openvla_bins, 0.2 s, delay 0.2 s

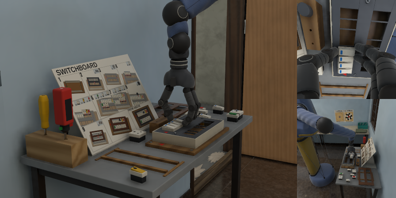R 106 67 1417, 2 97 23, 85 11 -51, 40, tips 0 -32 176, 15 30 178, -15 30 178. Camera 467, -2 -97 -23

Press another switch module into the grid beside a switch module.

128 128 128 128 128 128 80 128 125 128 128 130 128 128 130 128
